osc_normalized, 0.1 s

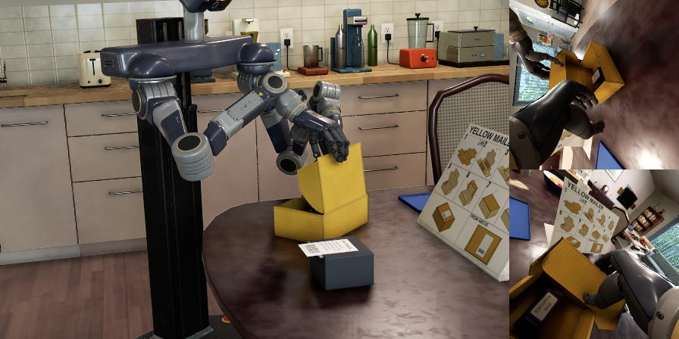R 516 6 952, 22 5 -97, 95 23 22, 47, tips 15 16 125, 21 78 125, 4 77 125, -12 79 121, -28 80 109. L 402 205 884, 48 11 -87, -23 97 0, 37, tips 15 -20 124, 21 -72 125, 4 -73 125, -13 -73 121, -28 -75 110. Base. Camera 1571 -1430 1368, -66 71 -24, 74 67 -4

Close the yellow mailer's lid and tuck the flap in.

[-0.061, -0.001, -0.032, 0.023, -0.096, -0.001, 0.03, 0.000, 0.000, 0.000, 0.000, 0.000, 0.000, 0.000, 0.000, 0.000, 0.000, 0.000, 0.000, 0.000, 0.000, 0.000, 0.000, 0.000, 0.000, 0.000, 0.000, 0.000, 0.22, 0.000, 0.000, 0.000, 0.000, 0.000, 0.000, 0.000, 0.000, 0.000, 0.000, 0.000, 0.000, 0.000, 0.000, 0.000, 0.000, 0.000, 0.000]
